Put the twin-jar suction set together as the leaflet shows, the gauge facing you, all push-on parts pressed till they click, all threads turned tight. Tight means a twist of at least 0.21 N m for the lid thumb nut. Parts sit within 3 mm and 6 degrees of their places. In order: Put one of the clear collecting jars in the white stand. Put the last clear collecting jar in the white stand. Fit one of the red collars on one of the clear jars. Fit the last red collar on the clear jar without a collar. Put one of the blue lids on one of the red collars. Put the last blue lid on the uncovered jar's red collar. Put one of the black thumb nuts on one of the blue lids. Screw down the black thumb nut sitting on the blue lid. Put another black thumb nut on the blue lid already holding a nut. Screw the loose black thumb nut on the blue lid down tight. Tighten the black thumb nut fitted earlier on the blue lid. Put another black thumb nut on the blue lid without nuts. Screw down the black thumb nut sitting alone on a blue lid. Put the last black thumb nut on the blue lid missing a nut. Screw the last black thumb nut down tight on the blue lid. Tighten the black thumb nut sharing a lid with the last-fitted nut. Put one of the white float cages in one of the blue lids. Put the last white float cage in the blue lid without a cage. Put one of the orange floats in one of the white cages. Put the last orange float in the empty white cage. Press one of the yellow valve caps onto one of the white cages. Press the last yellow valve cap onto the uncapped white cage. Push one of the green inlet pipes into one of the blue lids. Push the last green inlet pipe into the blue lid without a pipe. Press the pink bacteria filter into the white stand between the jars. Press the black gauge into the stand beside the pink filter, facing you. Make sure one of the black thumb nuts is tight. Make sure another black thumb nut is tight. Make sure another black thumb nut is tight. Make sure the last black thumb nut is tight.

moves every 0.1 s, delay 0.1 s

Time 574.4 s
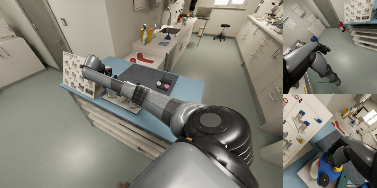C546 R435617406499600503523498597006t517534623i524555625m506557624r486543556e502583327 L355558218501600499562499421096t517513622i529394623m506393625r482393621e407570145 E462545

R499516501t504525490i499486494m500489495
R499518501t504528488i499484493m500488494
R499518501m500487494
hold
hold
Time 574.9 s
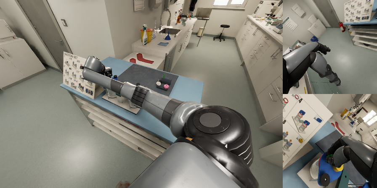C545 R434618407498600504523496597005t516535623i524555625m506558624r486543556e501583328 L355559218500600500562500421096t517513622i529394623m506393625r482393621e406570146 E462545

hold
R500511501
R500505501
R500500501
R500496500
R500495500
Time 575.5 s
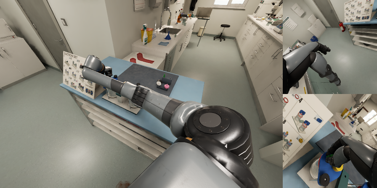C546 R435617406499600503523498597005t516535623i524555625m506558624r486543556e502583327 L355558218501600499562499421096t517513622i529394623m506393625r482393621e407570145 E462545

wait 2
R500497500t502514495i499492497m500493497
Rt500501500i500499500m500499500
R500498500t500499500i500501500m500501500
R500499500t500499500i500501500m500502500
Rt500499499i500502499m500502499
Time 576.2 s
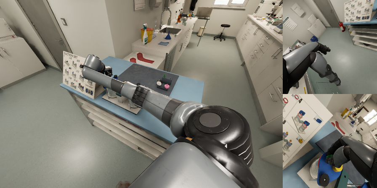C546 R435617406498600503523498597009t516532624i524556625m506559625r486543556e502583327 L355558218501600499562499421096t517513622i529394623m506393625r482393621e407570144 E462545

R500497499t500499499i500503499m500503499
R500487499t501493500i501512500m500509500r500499504
R502476500500499500500t501489500i501514500m500512500r500499505
R511470503500492500500t501492500m500509500r500500506e517496512
R522471507500484499500t500496500m500504500r500499506
